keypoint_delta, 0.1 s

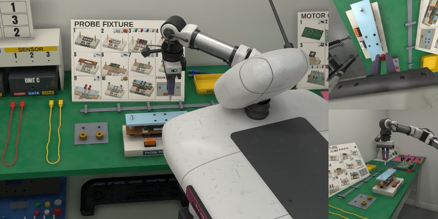R 52 1022 1494, 0 100 0, -12 0 99, 15. Camera 1205, 2 60 80, 100 -3 0

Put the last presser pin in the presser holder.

R538500519501500505502500496
